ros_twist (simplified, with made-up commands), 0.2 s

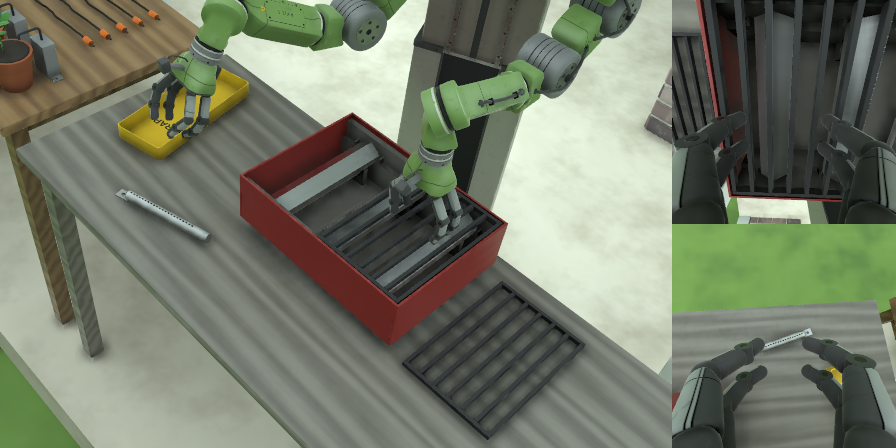R 448 -469 231, 39 -29 -87, -47 -88 8, 41, tips 18 -29 147, 18 28 146, -18 29 146, -18 -28 146. L 432 43 189, 3 1 -100, -40 -91 -2, 83, tips 18 50 147, 18 -50 147, -18 -50 147, -18 49 147. Base. Camera 1490 209 1263, -66 -20 -73, -37 92 8

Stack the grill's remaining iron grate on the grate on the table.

right_twist: {linear: {x: 0.000, y: 0.000, z: 0.000}, angular: {x: 0.00, y: 0.00, z: 0.00}}
right_gripper: {position: 0.042}
right_thumb: {thumb_x: 0.000, thumb_y: 0.000, thumb_z: 0.000}
right_index: {index_x: 0.000, index_y: 0.000, index_z: 0.000}
right_middle: {middle_x: 0.000, middle_y: 0.000, middle_z: 0.000}
right_ring: {ring_x: 0.000, ring_y: 0.000, ring_z: 0.000}
left_twist: {linear: {x: -0.015, y: -0.036, z: -0.076}, angular: {x: 0.02, y: 0.10, z: -0.01}}
left_gripper: {position: 0.083}
left_thumb: {thumb_x: 0.000, thumb_y: 0.000, thumb_z: 0.000}
left_index: {index_x: 0.000, index_y: 0.000, index_z: 0.000}
left_middle: {middle_x: 0.000, middle_y: 0.000, middle_z: 0.000}
left_ring: {ring_x: 0.000, ring_y: 0.000, ring_z: 0.000}
cmd_vel: {linear: {x: 0.000, y: 0.000}, angular: {z: 0.00}}
